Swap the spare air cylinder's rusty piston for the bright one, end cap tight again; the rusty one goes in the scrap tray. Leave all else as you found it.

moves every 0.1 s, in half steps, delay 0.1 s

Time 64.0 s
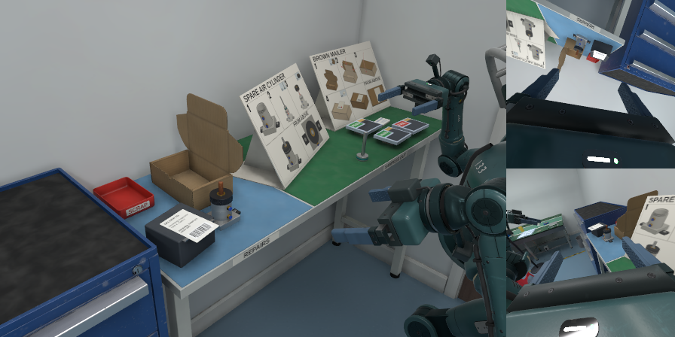C528 R592595512413512453452499588110e663656553 L539599391438549561436514424110e591639329

B511539499
B511540499
B510540498
B510539498
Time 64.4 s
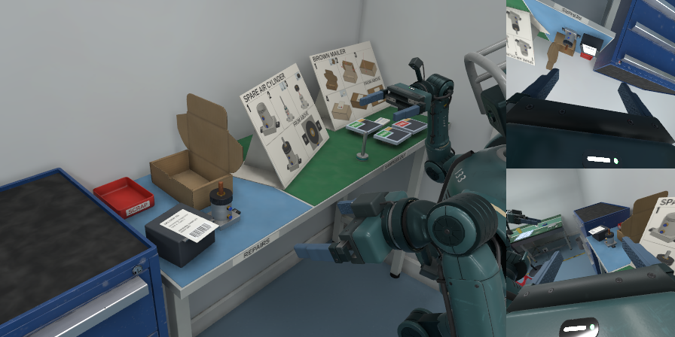C528 R579595503413512453453499588110e652656546 L525599382438549562436514425110e580639322

B511540499
B511540499
B511540499
B511540498
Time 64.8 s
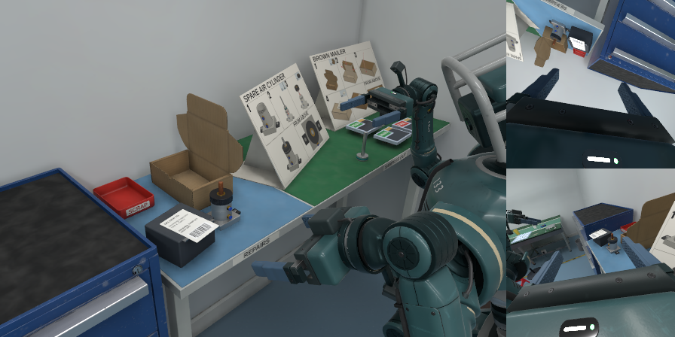C528 R562595492412512453453499588110e633656533 L508599372439549562435514425110e560639310

B511540498
B510539499
B510538499
B510538499
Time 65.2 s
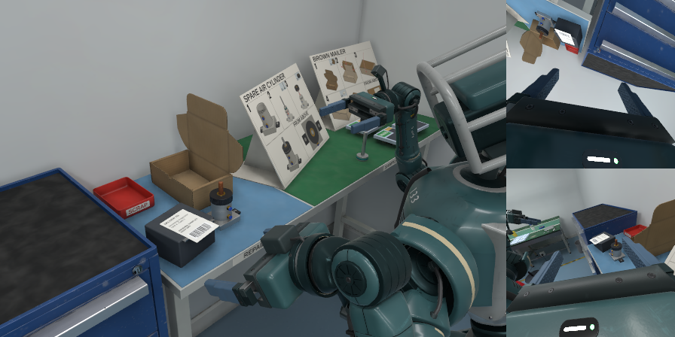C528 R549595484412512454453499588110e622656526 L495599363439549562435514425110e548639303

B510537499
B510536499
B509535499
B509535499
